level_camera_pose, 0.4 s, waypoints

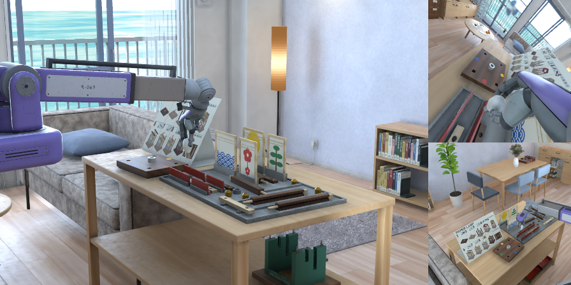R -99 475 2249, 1 100 0, -46 0 89, 28, tips 15 25 122, 23 68 123, 7 68 123, -7 29 65, -16 31 57. Base. Camera 1399, 0 21 98, 100 1 0
R475619812501600500454500589028t500500500i500500500m500500500r500500500l500500500 B500500500

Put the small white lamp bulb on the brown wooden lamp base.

R461619828501600501420500560013t502522492i498488497m499487495r500500499l500500501
